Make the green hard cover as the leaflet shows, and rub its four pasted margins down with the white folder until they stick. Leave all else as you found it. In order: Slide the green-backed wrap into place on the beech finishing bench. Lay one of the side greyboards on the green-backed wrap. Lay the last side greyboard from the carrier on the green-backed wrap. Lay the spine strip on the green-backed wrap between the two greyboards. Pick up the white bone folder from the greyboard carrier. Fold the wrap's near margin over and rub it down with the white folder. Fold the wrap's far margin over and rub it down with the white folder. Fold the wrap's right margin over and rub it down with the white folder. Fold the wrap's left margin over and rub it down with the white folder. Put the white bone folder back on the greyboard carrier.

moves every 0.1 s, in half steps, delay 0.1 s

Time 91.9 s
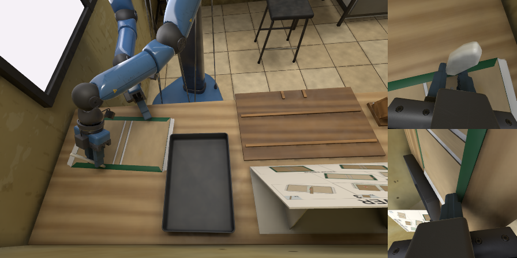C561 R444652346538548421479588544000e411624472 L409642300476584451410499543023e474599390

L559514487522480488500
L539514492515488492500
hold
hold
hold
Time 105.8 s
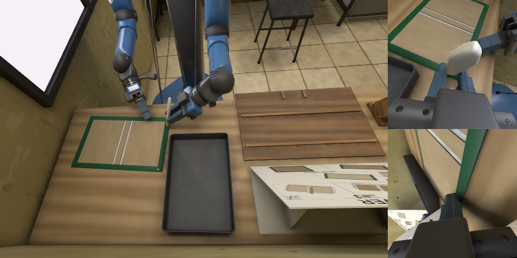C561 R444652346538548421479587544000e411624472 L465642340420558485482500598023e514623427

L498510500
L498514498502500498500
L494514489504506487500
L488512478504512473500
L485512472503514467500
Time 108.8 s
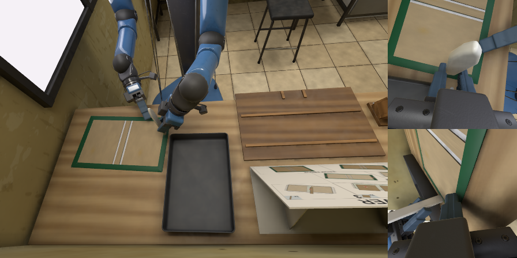C561 R444652346538548421479587544000e411624472 L460642332442581498499501600023e508618406

L514514524502486526500
L514514524502486524500
L514514524500486524500
L513514528500486524500
L511516545501482516500
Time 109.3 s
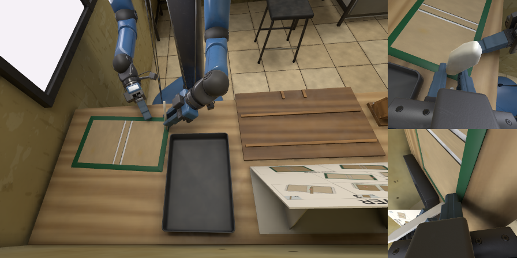C561 R444652346538548421479587544000e411624472 L464642338423562487485502599023e513622421

L508516551501480508500
L503514516504496501500
L498514474506512497500
L497514466503512495500
L499514482
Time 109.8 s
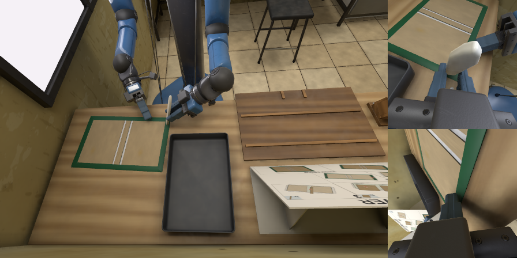C561 R444652346537548421479588544000e411624472 L465642341418556485482499598023e514623428

hold
hold
R500500500504500501540 L504494497498498490500
R498488502504500501540 L512472498496496485500
R496472503502498500540 L539458502490494477500
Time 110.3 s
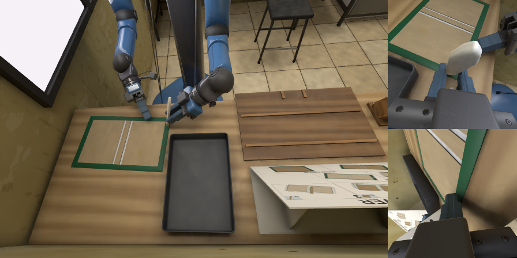C561 R444652346537550422479587545000e411624472 L466641340421559484481501598023e514623428

R495460505500498500540 L573462511487492468500
R491452507500500500540 L596478517486492460500
R487448508500500500540 L606494520485492456500
R480448511500500500532 L610504519489492455500
R472452515 L612506517491494455500
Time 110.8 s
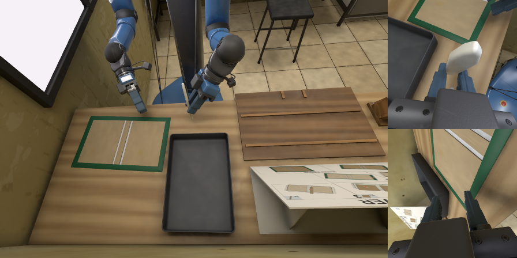C561 R441639348538550422478587545049e411624472 L489634344447579470478521595023e514624432

R463462520 L612506519492494453500
R455472525 L615504520494494452500
R450484528 L615502522499496454500
R448494531 L615502522501496453500
R448502531 L615502522503496453500
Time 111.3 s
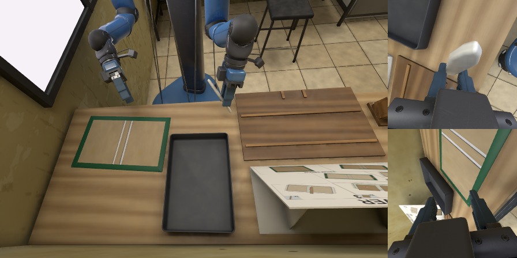C561 R429631355538550422479587545060e412623477 L520635350486592464485534593023e514624437

R450506528 L613502525507496452500
R451510526 L613500525509496452500
R455514525 L615500524509496452500
R465518520 L615500524513496453500
R476518514 L614498526515496455500
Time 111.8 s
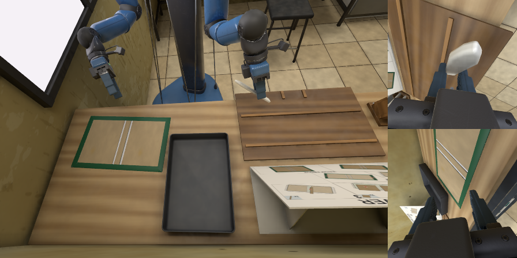C561 R416634362538550422479587545060e415623483 L551635356528591470496532595023e514624438

R487512508 L614498526517496457500
L612498527521496456500
L612502527523496456500
L605510526524494458500
L584526521523494464500
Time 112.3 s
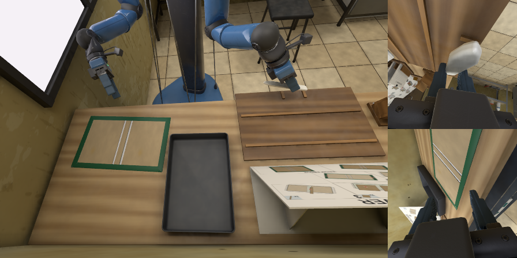C561 R413636364538550422479587545060e416622484 L582636364563577488502514599023e514624437

L557540517520496473500
L530544509513498482500
L511538504507498491500
L502522502503500495500
hold
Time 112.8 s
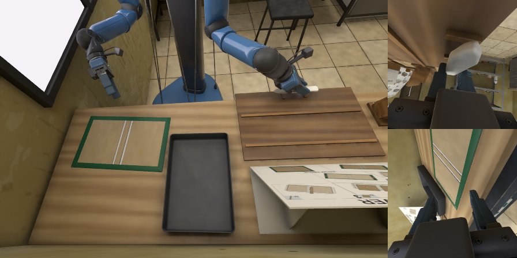C561 R413636364538550422478587545060e416622484 L592645367577564500499500600023e514624437

hold
hold
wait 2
L502500502
hold
hold
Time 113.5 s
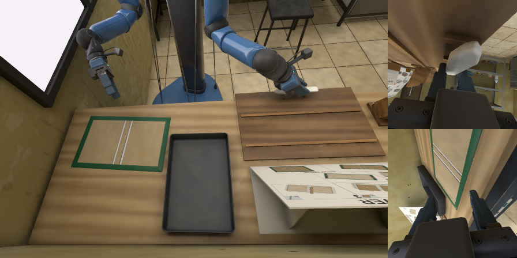C561 R413636364538550422478587545060e416622484 L593645367577564500500500600023e514624438

hold
L498506500
L498512500
L500512500
L500510500
L500510500
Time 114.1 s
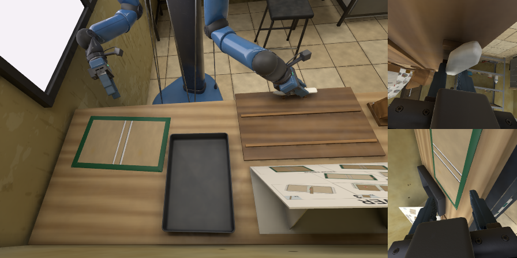C561 R413636364538550422479587545060e416622484 L593647367577564500500500600023e514624438

L498508500
hold
hold
hold
L502500500500500500517
hold
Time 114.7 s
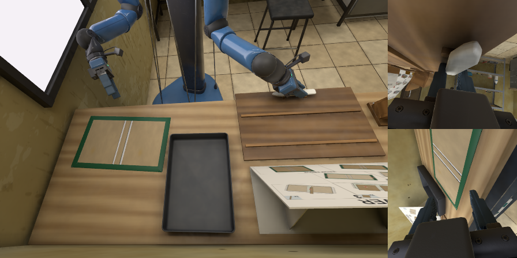C561 R413636364538550422479587545060e416622484 L592649367577564500500500600023e514624438

hold
hold
hold
hold
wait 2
L498482502
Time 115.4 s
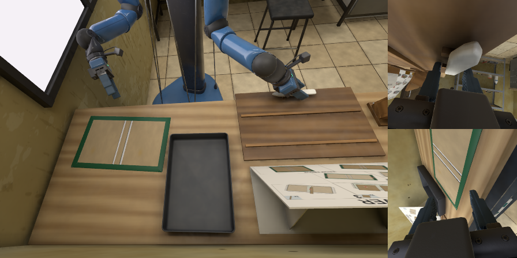C561 R413636364538550422479587545060e416622484 L593649367577564500500500600040e514624438

L500462500
L500444500
L500432500
L500430500
L500438500
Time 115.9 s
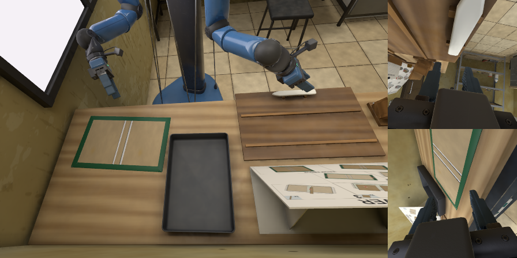C561 R413636364538550422479587545060e416622484 L592636367577564500500500600040e515624436

L502462500
hold
hold
hold
hold
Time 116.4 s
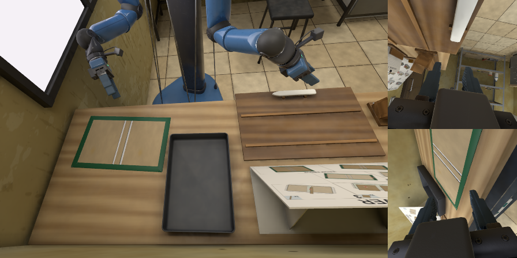C561 R413636364538550422478587545060e416622484 L593629367577564500500500600040e516624433

hold
hold
hold
hold
hold
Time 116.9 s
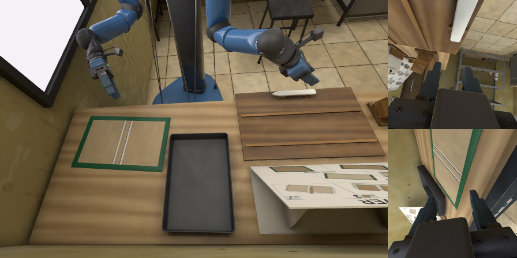C561 R413636364538550422478587545060e416622484 L593629367577564500500500600040e516623433

done
